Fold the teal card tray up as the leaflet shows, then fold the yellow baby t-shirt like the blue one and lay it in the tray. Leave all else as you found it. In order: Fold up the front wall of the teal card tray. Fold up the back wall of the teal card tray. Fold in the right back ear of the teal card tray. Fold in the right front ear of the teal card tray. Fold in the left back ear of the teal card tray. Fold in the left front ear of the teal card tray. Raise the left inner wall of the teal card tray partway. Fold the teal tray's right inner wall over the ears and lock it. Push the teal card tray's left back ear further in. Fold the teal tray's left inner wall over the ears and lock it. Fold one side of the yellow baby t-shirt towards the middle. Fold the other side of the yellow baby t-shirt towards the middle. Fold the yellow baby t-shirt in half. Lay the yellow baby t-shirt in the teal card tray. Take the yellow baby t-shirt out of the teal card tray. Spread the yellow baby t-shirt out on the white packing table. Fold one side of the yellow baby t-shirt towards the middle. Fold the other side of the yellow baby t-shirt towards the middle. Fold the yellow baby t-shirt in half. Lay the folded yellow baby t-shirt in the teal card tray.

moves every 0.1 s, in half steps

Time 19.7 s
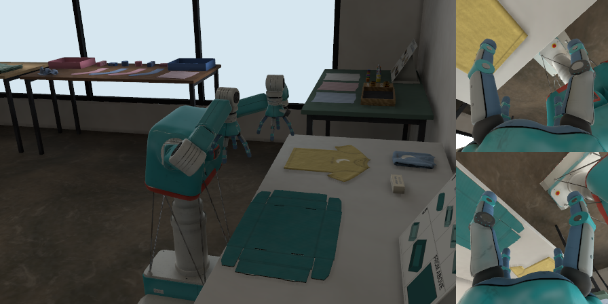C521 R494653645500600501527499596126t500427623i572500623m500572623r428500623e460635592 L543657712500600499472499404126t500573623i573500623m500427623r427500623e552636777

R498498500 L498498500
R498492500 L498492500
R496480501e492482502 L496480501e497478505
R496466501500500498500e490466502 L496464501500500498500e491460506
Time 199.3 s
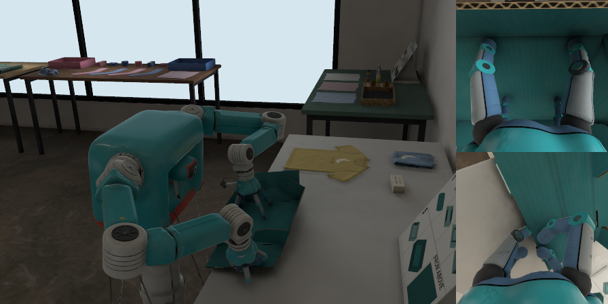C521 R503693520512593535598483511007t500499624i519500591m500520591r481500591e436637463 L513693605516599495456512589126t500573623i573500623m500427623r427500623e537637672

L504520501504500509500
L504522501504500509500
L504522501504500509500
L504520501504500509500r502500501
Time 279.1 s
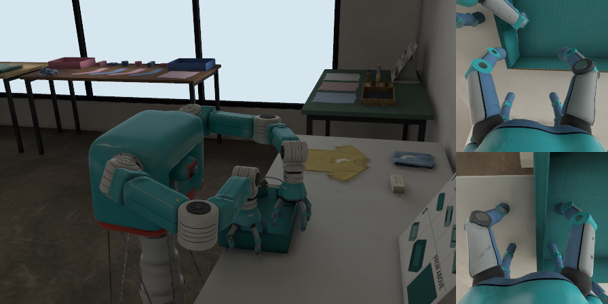C521 R506689549500600500590500544092t500448623i552500623m500553623r448500623e474635484 L539674556496599487454510588099t500557623i557500623m500445623r444500623e528627634

R498468500 L502470555508500498500t500495500i489500500m500505500r505500500
R499456502502500500500 L500482564508500498500t500494500i495500500m500505500r504500500
R497448505506500499500 L496490567506500499500t500493500i496500500m500503500r504500500
R498444509508500498500 L496492567506500499500t500499500i493500500m500508500r507500500
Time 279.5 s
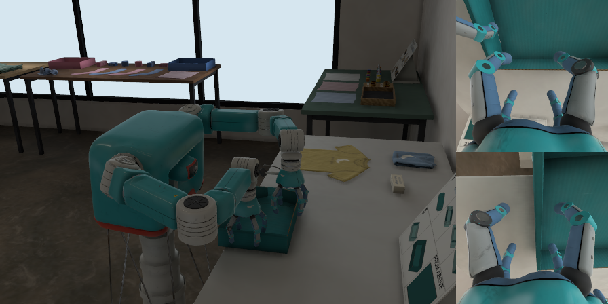C521 R506680550501600502590498544092t500448623i552500623m500553623r448500623e474631483 L539670569497600491455506589085t500550623i548500623m500452623r451500623e533624645

R502454518 L496494567506500499500t500487499i473500495m500526495r526500495
R511472534498500500500 L494498567t500497500i499500500m500500499r501500500
R514486548496500501500 L492498568504500499500i507500501m500493501
R516492554494500501500 L490498568504498499500m500487502
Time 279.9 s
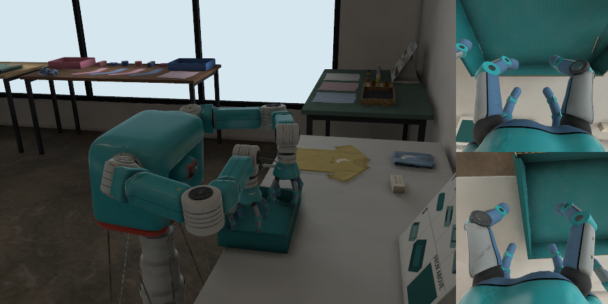C521 R508674556501600503590498544092t500448623i552500623m500553623r448500623e479628488 L539670583499600494454504589072t500545623i540500623m500460623r459500623e536624658

R515496550 L487498565504498499500e508510556
R515498552496500501500 L488498567504500499500m500498500e504508559
R513502552 L488498567504500501500
R509508551 L487496565504498499500
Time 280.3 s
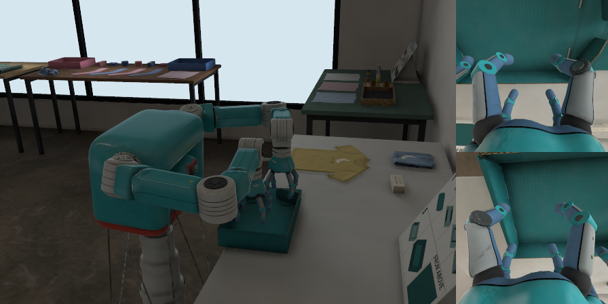C521 R511674566500600500590500544092t500448623i552500623m500553623r448500623e486627500 L537669596500600497454503589079t500546623i546500624m500454623r454500623e537625671

R506520548 L486498566504498499500
R505524546 L487496565504500499500
R502528543 L488498567
R503534538 L486502566502500501500
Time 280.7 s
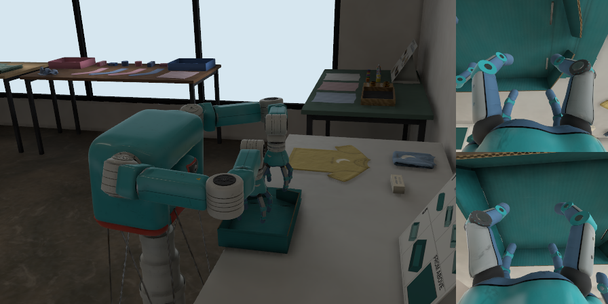C521 R512678576500600500590500544092t500448623i552500623m500553623r448500623e491630508 L534670610500600499453501588079t500546623i546500624m500454623r454500623e536624684

R503540530 L486508566
R501546520 L487512563
R500542510 L489512556
R499534504 L490510544
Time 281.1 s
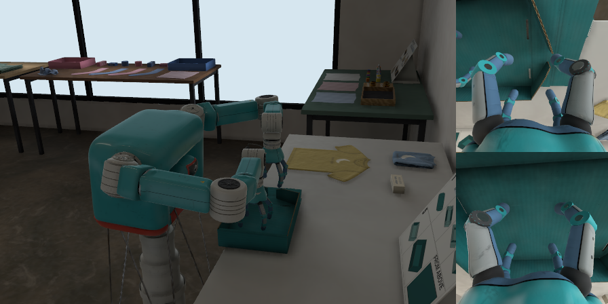C521 R513688582500600500590501544092t500448623i552500623m500553623r448500623e492635513 L532672624500600500453500588079t500546623i546500624m500454623r454500623e533625697

R499520502 L494506526
R498508500 L497502511
hold
hold
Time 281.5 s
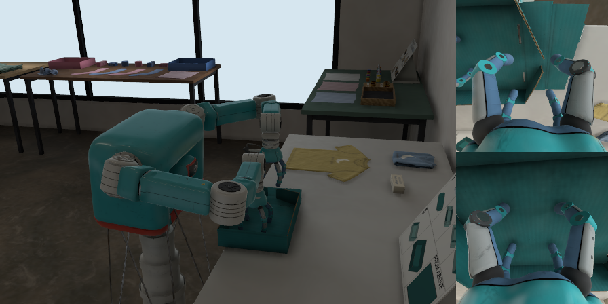C521 R513692582500600500590500544092t500448623i552500623m500553623r448500623e492637513 L531674629500600500453500588079t500546623i546500624m500454623r454500623e532626701

hold
hold
hold
R498496500
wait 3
R498500500
R498506500
R498510500
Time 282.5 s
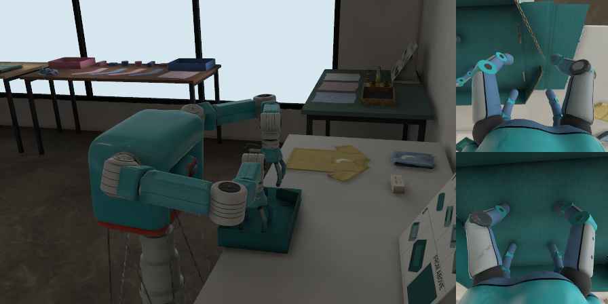C521 R513693582500600500590500544092t500448623i552500623m500553623r448500623e492637513 L531673629500600500453500588079t500546623i546500624m500454623r454500623e532626701

R499512502
R498514500
R498516500i501500500
R500516500
hold
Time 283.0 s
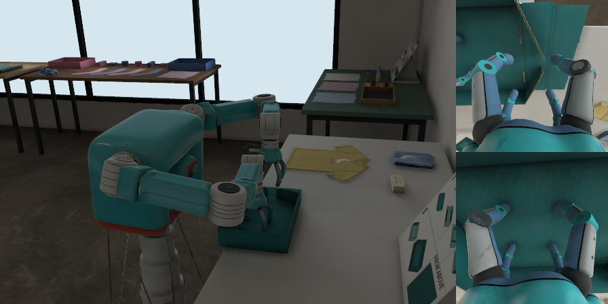C521 R513693582501600500590499544093t500447623i552500622m500553623r447500623e492638513 L531673629500600500453500588079t500546623i546500624m500454623r454500623e532626701

Ri502500501m500499500
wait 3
Rt500499500
Ri503500502m500499501
hold
Rr501500502
hold
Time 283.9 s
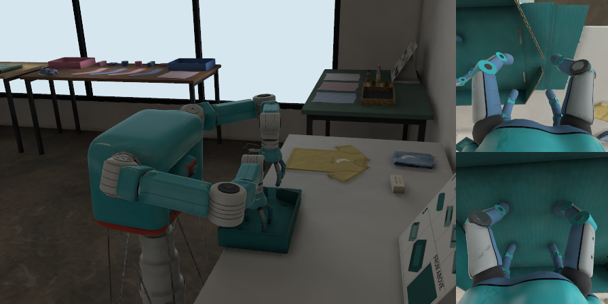C521 R513693582500600501590499544093t500447623i552500623m500553623r447500623e492638513 L531673629500600500453500588079t500546623i546500624m500454623r454500623e532626701

Ri504500501 L502502501
R500518500t500501500r501500501 L502506501500498500500
L503512503500496500500
L503518503500494500500
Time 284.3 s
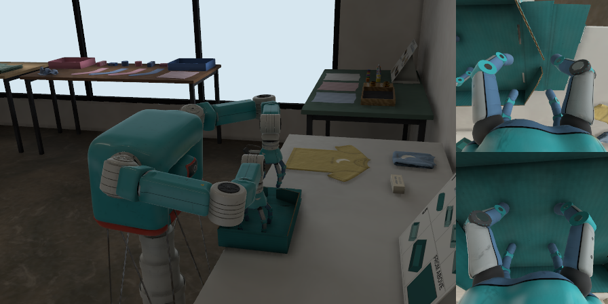C521 R513693582500600500590500544092t500447623i552500623m500553624r447500623e492638513 L531675629500600500452500588079t500546623i546500624m500454623r454500623e531626701

R500516500i505500500 L503522503
Rm500500499 L500524502
L500524500
L500524500
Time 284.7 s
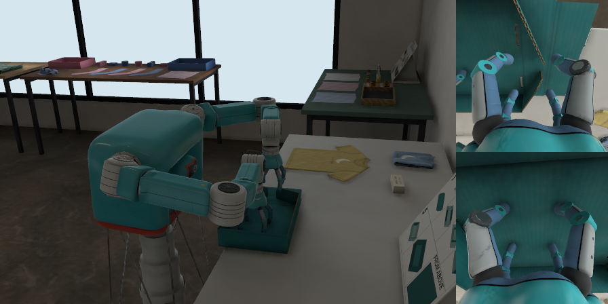C521 R513693582500600500590500544092t500447623i552500623m500553623r447500623e492637513 L531680629500600500450500587079t500546623i546500624m500454623r454500623e531629702

Ri505500500 L500522500
L500522498
L499518494
L497510486
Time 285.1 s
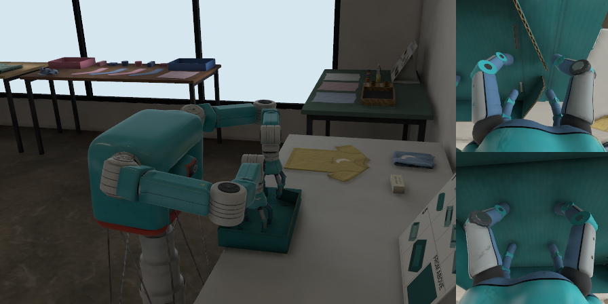C521 R513693582500600500590500544092t500447623i552500623m500553623r447500623e492637513 L531685629500600500450500587079t500546623i546500624m500454623r454500623e531632701

L495504479
Ri506500500 L494500475
Ri506500501 L494500475
L492500477
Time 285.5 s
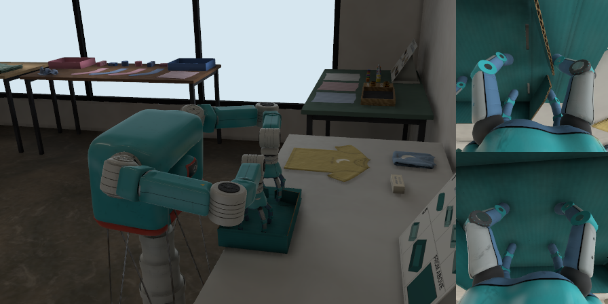C521 R513693582500600500590500544092t500447623i553500623m500553623r448500623e492637513 L530686624500600500450500587079t500546623i546500624m500454623r454500623e533634696

Rr499500500 L492500477
L494500477
L495500479
R498516500 L496500484
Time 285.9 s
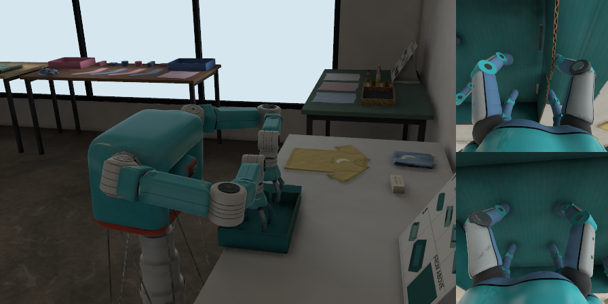C521 R513693582500600500590500544092t500447623i552500623m500553623r447500623e492638513 L528687619500600500450500587079t500546623i546500624m500454623r454500623e535635691

L498500490
hold
Ri507500500
hold
hold
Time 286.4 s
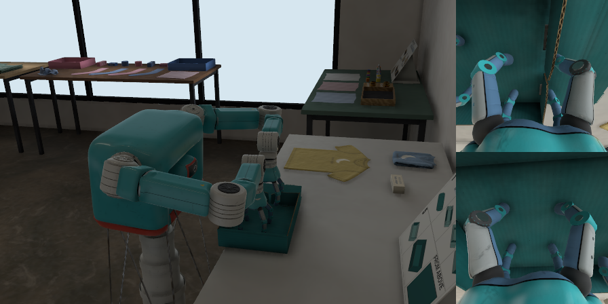C521 R513693582500600501590500544092t500447623i552500623m500553623r447500623e492638513 L528687617500600500450500587079t500546623i546500624m500454623r454500623e535635689

L501488504
Rr499500501 L501478506
L501466506498500500500
L501456506496500501500
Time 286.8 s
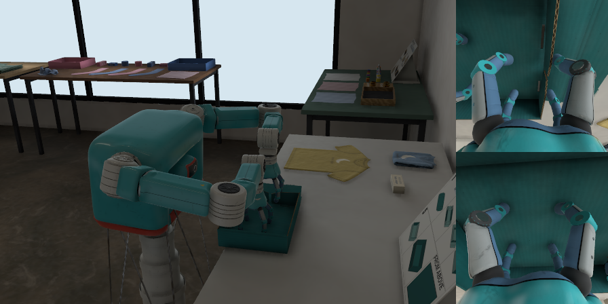C521 R513693582500600501590500544092t500447623i553500623m500553623r447500623e492638513 L528683618500600499450500587079t500546623i546500624m500454623r454500623e535633691

Ri507500500 L503452505492500502500
L502452508490500502500
L503454512486500503500
L506456517483500506500
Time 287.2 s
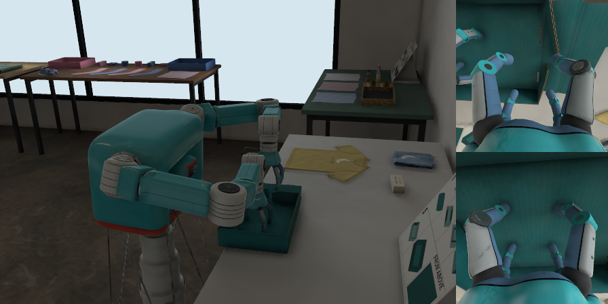C521 R513693582500600500590500544092t500447623i553500623m500553623r448500623e492638513 L528673620498600492450506587079t500546623i546500624m500454623r454500623e533628696

L509464527481500507500
L510470532481500507500
Ri508500500r498500501 L510478531484500504500
L508484523490500502500
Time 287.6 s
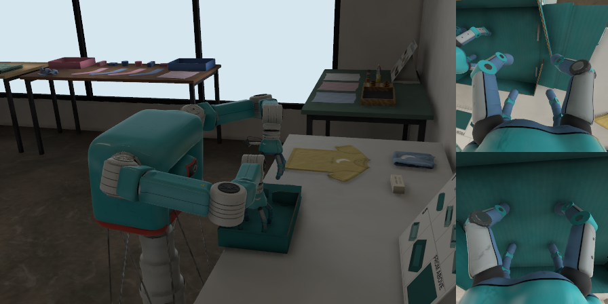C521 R513693582500600500590500544092t500447623i552500623m500553623r447500623e492638513 L530666626494598479450515585079t500546623i546500624m500454623r454500623e528627708

L503492512494500501500
hold
hold
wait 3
L502500500
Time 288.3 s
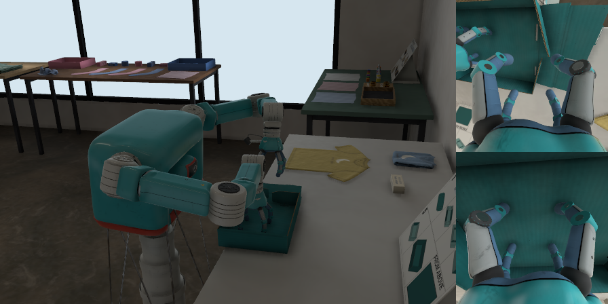C521 R513693582500600500590500544092t500447623i553500623m500553623r447500623e492637513 L530665627494597477450517585079t500546623i546500624m500454623r454500623e527626710

hold
hold
Ri509500500r497500501
hold
L500498502500498502500
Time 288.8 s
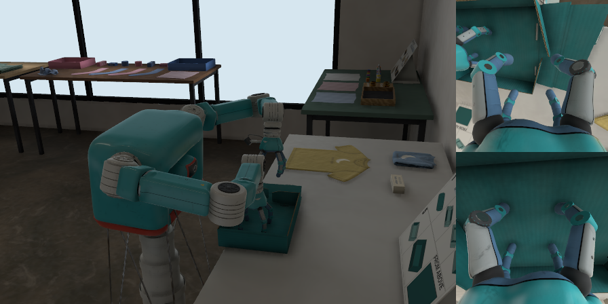C521 R513693582500600500590500544092t500447623i553500623m500553623r447500623e492637513 L531666627494597477450517585079t500546623i546500624m500454623r454500623e527627710

L500498502499492504500
L501498504500486508500
L502500508499478513500e493496514
L504500509498472515500e490492517
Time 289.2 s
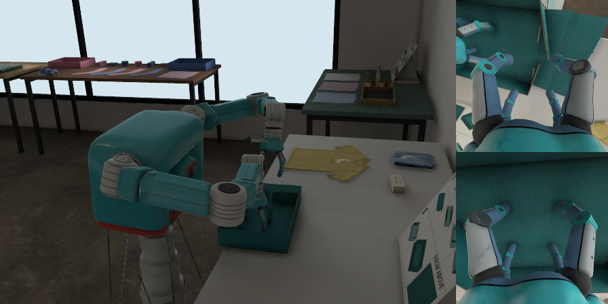C521 R513693582500600500590500544092t500447623i553500623m500553623r447500623e492638513 L531666628490596475438514577079t500546623i546500624m500454623r454500623e526626712

L505498511498468515500e488498519
L505498511496468517500
L503502512496468517500
Ri508500500 L505500513498468517500
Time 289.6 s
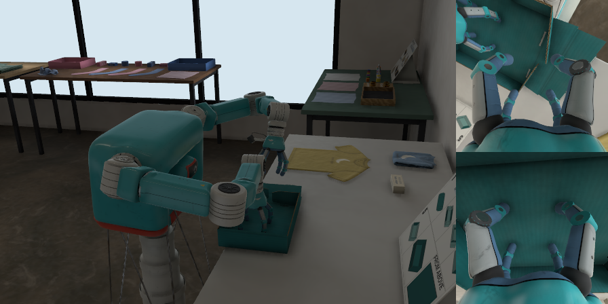C521 R513693582500600500590500544092t500447623i553500623m500553623r448500623e492638513 L532666630485594469420507560079t500546623i546500624m500454623r454500623e524626716

L505500513498468517500
Rr496500500 L504502516498470517500
L504502516498470515500
L504502516496468517500
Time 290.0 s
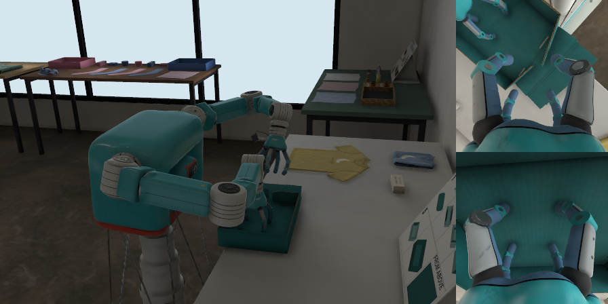C521 R513693582500600500590500544092t500447623i553500623m500553623r447500623e492638513 L532666633481591463408497540079t500546623i546500624m500454623r454500623e520626720

L506504517496468517500
Rr496500500 L507504519498468517500
Ri507500500 L507504519498468517500
L504504517498468517500
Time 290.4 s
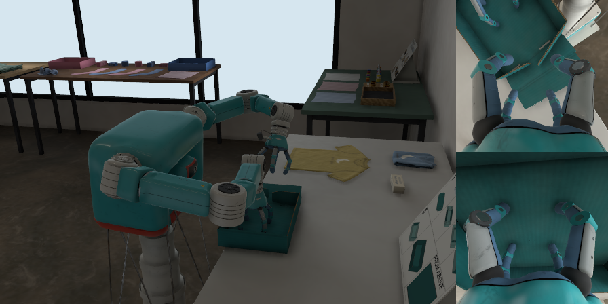C521 R513693582500600500590500544092t500447623i553500623m500553623r447500623e492638513 L534668637479588457403485517079t500546623i546500624m500454623r454500623e516626725

L505504519498468517500
R498518500 L505504519496470516500
L505506519496470516500
L505506521498468517500
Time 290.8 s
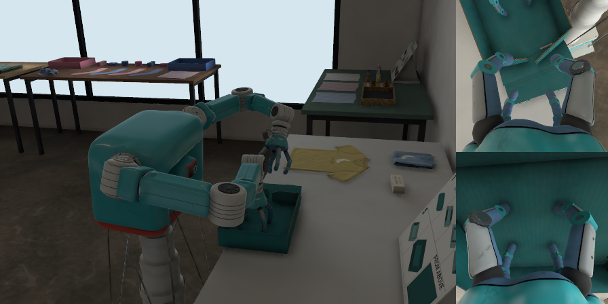C521 R513693582500600500590500544092t500447623i553500623m500553623r447500623e492638513 L535669641479584449404473495079t500546623i546500624m500454623r454500623e511625730

L507506521498468517500
Ri508500500 L507506521498468517500
L505508521498468517500
L506508523496470517500
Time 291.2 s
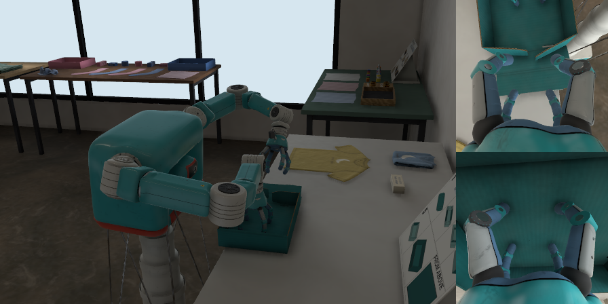C521 R513693582500600500590500544092t500447623i553500623m500553623r447500623e492638513 L536670645481581444411462475079t500546623i546500624m500454623r454500623e505623735

L507516527489478515500e470484520
L510524532483488513500e473494517
L511532534478494510500
L511540534477498508500
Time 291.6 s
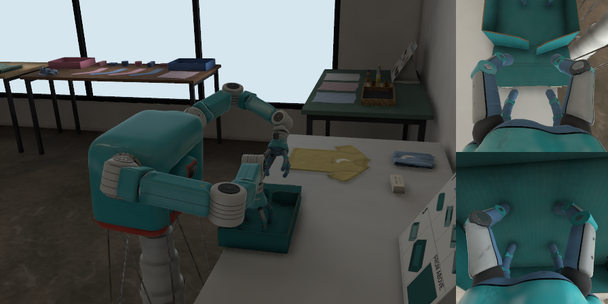C521 R513693582500600500590500544092t500447623i553500623m500553623r447500623e492638513 L537675651480572433418450471079t500546623i546500624m500454623r454500623e499622738

L508546525479500505500
L505548513481500505500
Rr497500501 L500540498488500503500
L498526490
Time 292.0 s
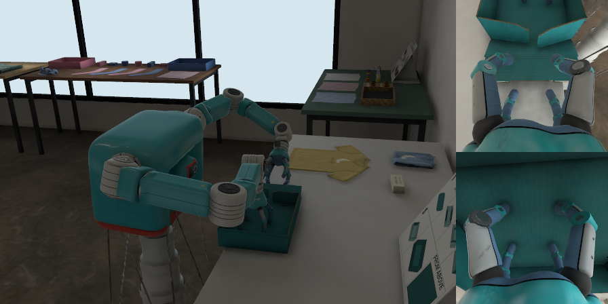C521 R513693582500600500590500544092t500447623i553500623m500553623r447500623e492638513 L538685654478561424420444478079t500546623i546500624m500454623r454500623e498628740

L498512490
hold
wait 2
L500498498
L499498494
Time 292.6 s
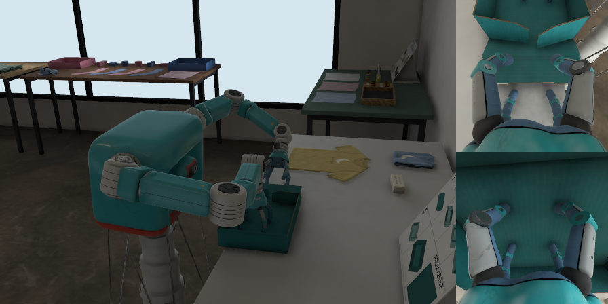C521 R513693582500600500590500544092t500447623i553500623m500553623r447500623e492638513 L538686653478562424420444478079t500546623i546500624m500454623r454500623e499630739

L498498490
L497498488
L497500486
L496500484
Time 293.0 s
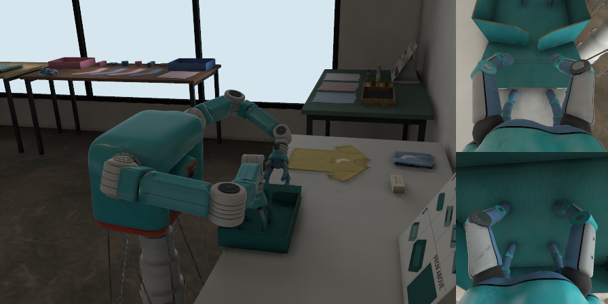C521 R513693582500600500590500544092t500447623i553500623m500553623r447500623e492638513 L537687650478562424420444478079t500546623i546500624m500454623r454500623e500630739

L497498486
L497498488
Rr497500500 L498498490
L498498492
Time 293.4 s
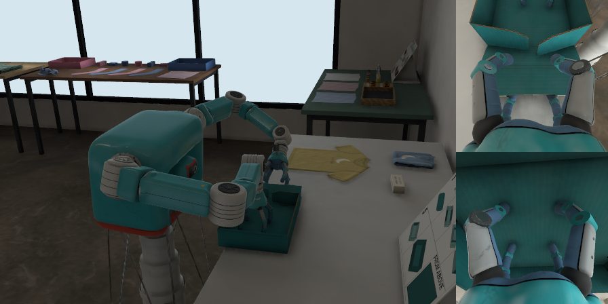C521 R513693582500600500590500544092t500447623i553500623m500553623r447500623e492638513 L537687648478562424420445478079t500546623i546500624m500454623r454500623e501631738

hold
L500498498
Rr498500501
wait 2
Ri508500500 L500496500
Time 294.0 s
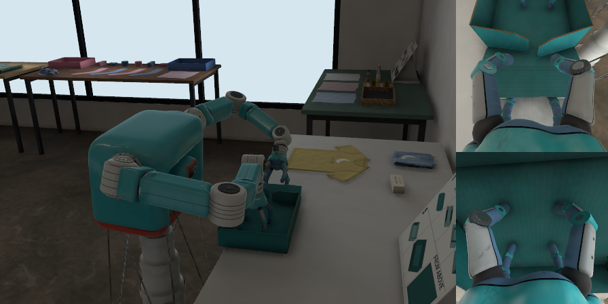C521 R513693582500600500590500544092t500447623i553500623m500553623r447500623e492638513 L536686647478562424420444478079t500546623i546500624m500454623r454500623e501631738

L500494498
L501490498
L501488498
L499488496
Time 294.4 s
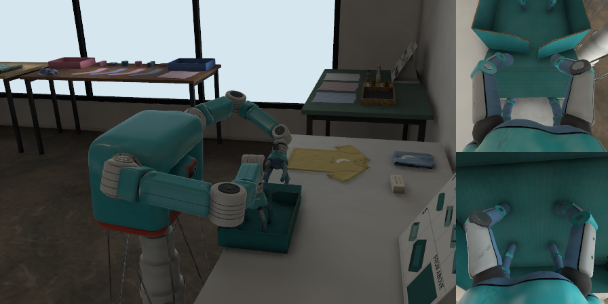C521 R513693582500600500590500544092t500447623i553500623m500553623r447500623e492638513 L536685646478562424420444478079t500546623i546500624m500454623r453500623e501631738

L499488496
L500486498
L500486498
L499488496
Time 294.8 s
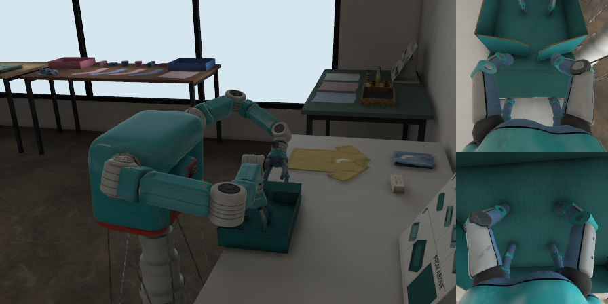C521 R513693582500600500590500544092t500447623i553500623m500553623r447500623e492638513 L536682646478562424420444478079t500546623i546500624m500454623r453500623e501630738

L501488496
L501486498
L500486498
L500486498r501500499
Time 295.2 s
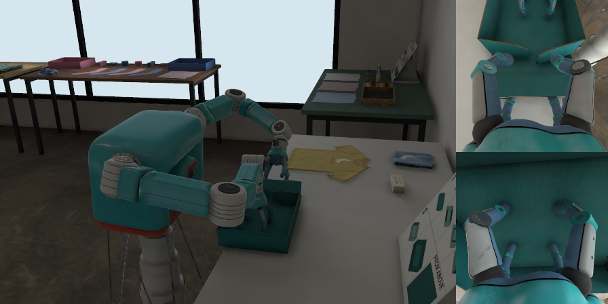C521 R513693582500600500590500544092t500447623i553500623m500553623r447500623e492638513 L536680645478562424420444478080t500546623i546500624m500453623r453500624e501629738

L499486496
L499486496502500500500r502500499
L499486496
L499486494502500500500m500502500
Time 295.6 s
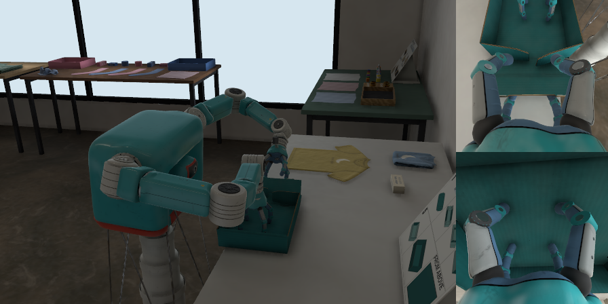C521 R513693582500600500590500544092t500447623i553500623m500553623r447500623e492638513 L536678644478562425420445477081t500546623i546500624m500452623r452500623e501628738

L499488494502500500500r503500500
L500488494504500499500m500503499
L500500502500500500500
L501504504m500504499r504500500
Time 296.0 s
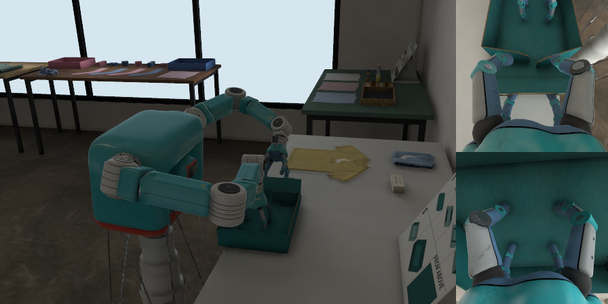C521 R513693582500600500590500544092t500447623i553500623m500553623r447500623e492638513 L535677644479563426420445477081t500546623i546500624m500452623r452500623e502627738

hold
hold
Lr504500500
hold
L500498498504500499500
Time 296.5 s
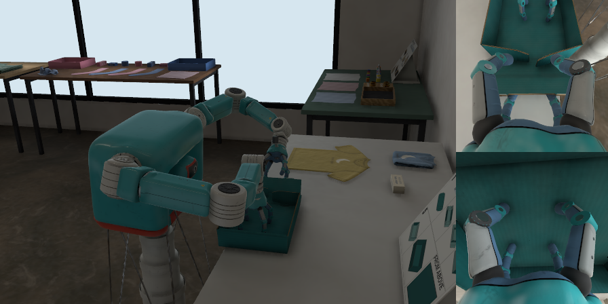C521 R513693582500600500590500544092t500447623i553500623m500553623r447500623e492638513 L536677644479563425420445477080t500546623i546500624m500453623r453500623e501627738

L500498498508500498500m500504501
L499500496514500497500r504500501
L499502494519500495500
L498502492523500494500
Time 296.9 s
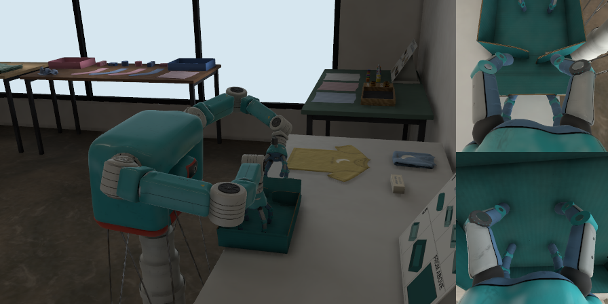C521 R513693582500600500590500544092t500447623i553500623m500553623r447500623e492638513 L535678643480570432418450472079t500546623i546500624m500454623r454500623e503626736

L498504492525500492500r504500500
L498504492525500492500
L498504492525500494500
L499506494525500494500
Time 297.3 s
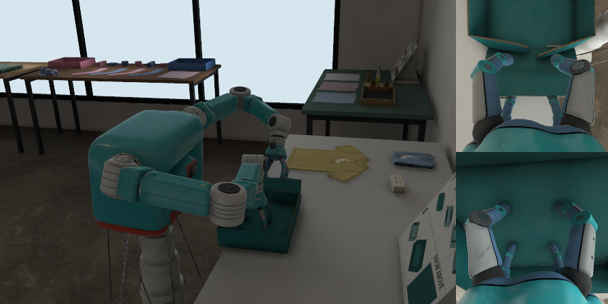C521 R513693582500600500590500544092t500447623i553500623m500553623r447500623e492638513 L535679642485584448416461462078t500546623i546500624m500455624r455500624e507625733

L499506494525500492500m500502500
L499506494527500491500
Ri508500501 L499506494527500493500r502500500
L499506494525500494500m500501499
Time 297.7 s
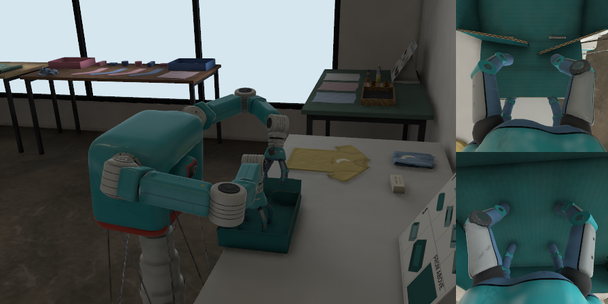C521 R513693582500600500590500544092t500447623i553500623m500553623r447500623e492638513 L535681642490593465414474456078t500546623i546500624m500455623r455500623e513625728

L500506494525500492500r501500499
L501506496525500492500m500500499
Ri508500500 L499508494525500494500
L498508492525500494500m500499500
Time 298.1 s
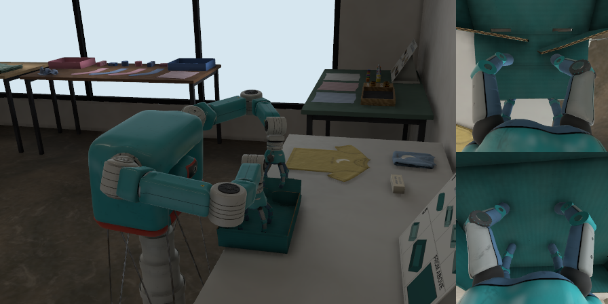C521 R513693582500600501590500544092t500447623i553500624m500553623r447500623e492638513 L535683641495598482413487452079t500546623i546500624m500454622r455500623e519626722

L498506490521500495500
L497504488516500496500r501500501
Ri508500499 L496504484512502497500m500501501r501500501
L496504484508502498500
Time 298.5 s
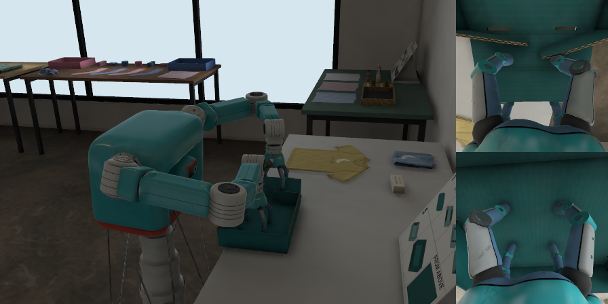C521 R513693582500600501590500544092t500447623i553500624m500553623r447500623e492638513 L535684640498600493413495451081t500546623i546500624m500452623r453500623e524627715

L494504485506500499500
L500500502500500500500
Lm500504501
Lm500504501
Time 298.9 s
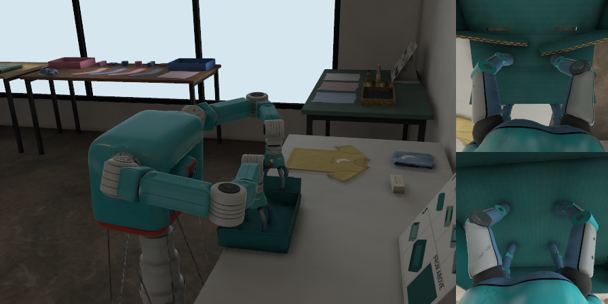C521 R513693582500600500590500544092t500447623i553500623m500553623r447500623e492638513 L535684639499600494413496452080t500546623i546500624m500453624r455500623e525627714

Lm500504500
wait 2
L498500500504500499500
L498500499508500498500r500500499
L497498495510500498500
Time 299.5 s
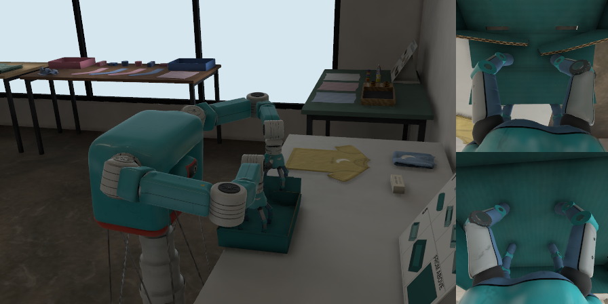C521 R513693582500600500590500544092t500447623i553500623m500553623r447500623e492638513 L534684639499600496413498451079t500546623i546500624m500454623r455500623e526627713

L496496491514500497500r499500500
Ri508500501 L495496489516500496500
L495496487517500496500
L494494485517500496500
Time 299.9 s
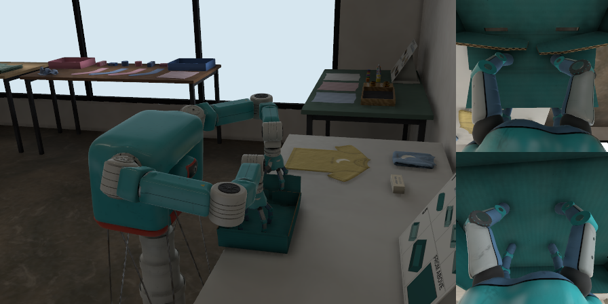C521 R513693582500600500590500544092t500447623i553500623m500553623r447500623e492638513 L534683638502600507413505451079t500546623i546500624m500454623r454500623e529627706

L495496487516500496500
Ri508500500 L497496488516500496500
L497496488516500496500
L497496488516500496500m500501500
